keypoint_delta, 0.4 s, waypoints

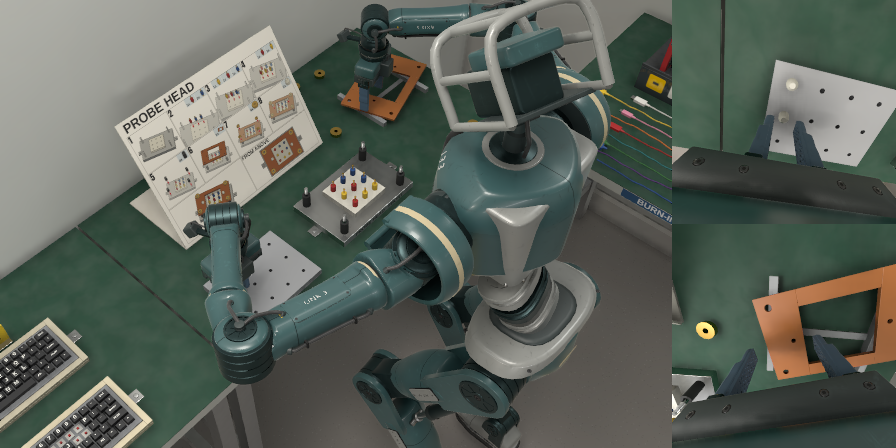R 76 1306 1435, -1 100 -1, 42 1 91, 78. L -203 1304 881, 0 100 0, 68 0 74, 28. Base. Camera 1357, -1 78 62, 100 1 0

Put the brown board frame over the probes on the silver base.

R502526499499501501500501501 L500500500500500500500500500 B500500500
